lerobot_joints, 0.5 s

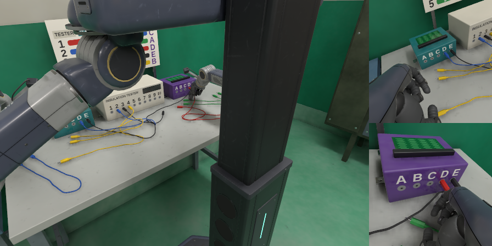R joints 66 34 -66 76 23 -49 48, 580 -375 19, 26 31 -91, 76 -66 0, 11, tips 17 28 107, 17 66 108, 6 43 74, -10 40 66, -21 39 60. L joints 94 67 -91 98 91 -56 0, 445 338 154, -3 -41 -91, -100 9 0, 12, tips 17 -28 106, 17 -66 108, 6 -43 74, -10 -40 66, -21 -39 60. Torso joints 663. Base. Camera -343 361 532, 69 -52 -50, -62 -79 -3
{"right_j1.pos": 65.7, "right_j2.pos": 34.2, "right_j3.pos": -65.7, "right_j4.pos": 75.5, "right_j5.pos": 22.7, "right_j6.pos": -48.5, "right_j7.pos": 48.3, "right_grip.pos": 12, "right_thumb_x.pos": 17.2, "right_thumb_y.pos": 28.2, "right_thumb_z.pos": 106.6, "right_index_x.pos": 17.4, "right_index_y.pos": 65.9, "right_index_z.pos": 107.6, "right_middle_x.pos": 6.1, "right_middle_y.pos": 43.1, "right_middle_z.pos": 74.3, "right_ring_x.pos": -10.2, "right_ring_y.pos": 40.1, "right_ring_z.pos": 66.0, "right_little_x.pos": -21.0, "right_little_y.pos": 39.4, "right_little_z.pos": 59.6, "left_j1.pos": 93.9, "left_j2.pos": 67.0, "left_j3.pos": -90.7, "left_j4.pos": 98.1, "left_j5.pos": 91.2, "left_j6.pos": -55.5, "left_j7.pos": 0.0, "left_grip.pos": 12, "left_thumb_x.pos": 17.1, "left_thumb_y.pos": -27.9, "left_thumb_z.pos": 106.3, "left_index_x.pos": 17.4, "left_index_y.pos": -65.9, "left_index_z.pos": 107.6, "left_middle_x.pos": 6.5, "left_middle_y.pos": -43.1, "left_middle_z.pos": 73.9, "left_ring_x.pos": -10.0, "left_ring_y.pos": -40.4, "left_ring_z.pos": 65.8, "left_little_x.pos": -21.5, "left_little_y.pos": -38.9, "left_little_z.pos": 59.8, "t1.pos": 662.7, "forward.pos": 0.0, "left.pos": 0.0, "turn_left.pos": 0.0}

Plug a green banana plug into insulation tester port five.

{"right_j1.pos": 61.6, "right_j2.pos": 33.6, "right_j3.pos": -64.8, "right_j4.pos": 70.5, "right_j5.pos": 21.0, "right_j6.pos": -44.2, "right_j7.pos": 50.5, "right_grip.pos": 12, "right_thumb_x.pos": 17.1, "right_thumb_y.pos": 27.8, "right_thumb_z.pos": 106.5, "right_index_x.pos": 17.4, "right_index_y.pos": 65.4, "right_index_z.pos": 107.5, "right_middle_x.pos": 6.1, "right_middle_y.pos": 43.2, "right_middle_z.pos": 74.5, "right_ring_x.pos": -10.2, "right_ring_y.pos": 40.1, "right_ring_z.pos": 65.8, "right_little_x.pos": -21.0, "right_little_y.pos": 39.5, "right_little_z.pos": 59.3, "left_j1.pos": 93.9, "left_j2.pos": 67.0, "left_j3.pos": -90.7, "left_j4.pos": 98.1, "left_j5.pos": 91.2, "left_j6.pos": -55.5, "left_j7.pos": 0.0, "left_grip.pos": 12, "left_thumb_x.pos": 17.1, "left_thumb_y.pos": -27.5, "left_thumb_z.pos": 106.3, "left_index_x.pos": 17.3, "left_index_y.pos": -65.7, "left_index_z.pos": 107.6, "left_middle_x.pos": 6.5, "left_middle_y.pos": -43.5, "left_middle_z.pos": 73.6, "left_ring_x.pos": -10.0, "left_ring_y.pos": -40.4, "left_ring_z.pos": 65.8, "left_little_x.pos": -21.3, "left_little_y.pos": -38.9, "left_little_z.pos": 59.9, "t1.pos": 662.7, "forward.pos": -0.1, "left.pos": 0.0, "turn_left.pos": 0.0}
